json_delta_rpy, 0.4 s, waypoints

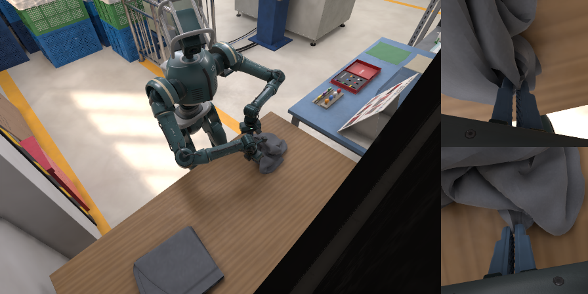R 460 4 852, 1 33 -95, 100 -4 -1, 4. L 343 102 856, 0 1 -100, -56 -83 -1, 7. Base. Camera 937 -690 1945, -47 44 -76, 72 69 -5

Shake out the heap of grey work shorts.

{"right": {"position": {"x": -2.3, "y": -23.2, "z": 48.1}, "rotation": {"roll": -2.8, "pitch": -1.2, "yaw": 0.3}, "grip": 0.01}, "left": {"position": {"x": 15.2, "y": 4.7, "z": 47.5}, "rotation": {"roll": 0.2, "pitch": -1.3, "yaw": -13.0}, "grip": 0.07}, "base": {"forward": -0.1, "left": -0.1, "turn_left": 0.0}}
